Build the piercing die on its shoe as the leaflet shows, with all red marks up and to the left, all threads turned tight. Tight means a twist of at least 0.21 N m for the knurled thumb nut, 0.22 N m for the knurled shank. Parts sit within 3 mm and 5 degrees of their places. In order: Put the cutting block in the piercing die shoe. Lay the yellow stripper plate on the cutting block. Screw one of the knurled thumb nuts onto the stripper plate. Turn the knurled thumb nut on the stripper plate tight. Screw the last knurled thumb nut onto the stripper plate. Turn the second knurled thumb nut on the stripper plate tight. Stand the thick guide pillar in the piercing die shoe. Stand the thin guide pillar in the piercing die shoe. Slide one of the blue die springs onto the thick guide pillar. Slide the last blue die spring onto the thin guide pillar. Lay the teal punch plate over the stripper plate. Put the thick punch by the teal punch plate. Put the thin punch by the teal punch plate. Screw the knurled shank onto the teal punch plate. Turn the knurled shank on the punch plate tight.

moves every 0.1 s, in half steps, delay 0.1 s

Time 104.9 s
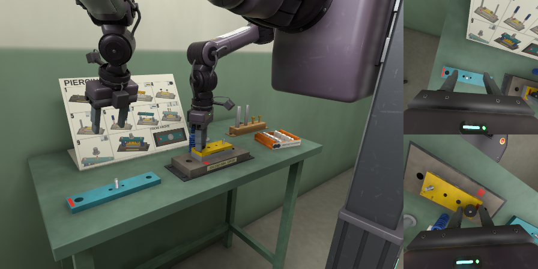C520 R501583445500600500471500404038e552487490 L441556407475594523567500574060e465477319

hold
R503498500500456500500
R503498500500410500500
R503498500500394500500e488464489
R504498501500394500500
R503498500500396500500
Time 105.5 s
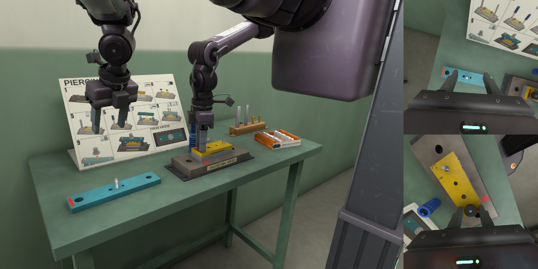C520 R501582445500600501534500406038e551482489 L441556407475594523567500574060e465476319

R503500500500396500500
R504498501500394500500e489464485
R504498501500394500500
R503498500500396500500
R503498500500396500500e489462477
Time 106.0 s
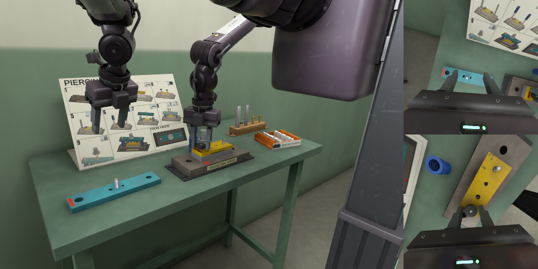C520 R501583445500600501598500479038e549473486 L441556407475594523567500574060e465476319

R503498500500394500500
R503498500500394500500e493478483
R504498501500396500500e497490493
R504498501500396500500e500498500
R504498501500394500500e498502499
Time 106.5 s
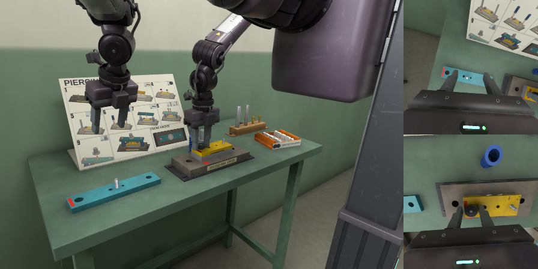C520 R501582445500600500570500572038e547466481 L441556407475594524567499574060e465477319

R503500500500394500500e496502495
R502500501500396500500e496502495
R503498500500396500500e500506503
R503498500500396500500e500500500
R503498500500394500500e498496496
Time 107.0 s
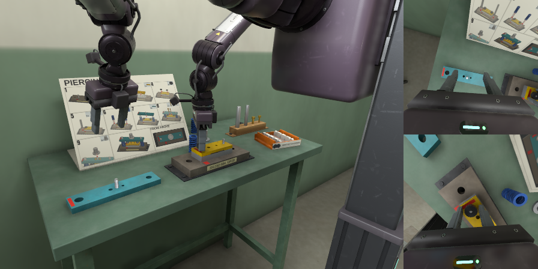C520 R501582445500600500467500594038e547465481 L441556407475594523567499574060e465477319

R503498500500394500500e498502499
R503498500500396500500e500504503
R503500500500394500500e500502500
R503500500500394500500e500500500
R504498501500396500500e498504499
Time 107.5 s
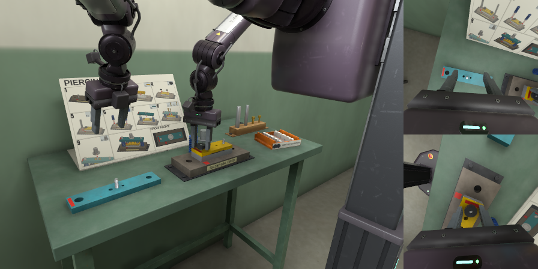C520 R501583445500600500402500521038e547465481 L441556407475594523567500574060e465477319

R503498500500402500500
R503498500500440500500e496496492
R503498500500480500500
hold
R502498501500500500462
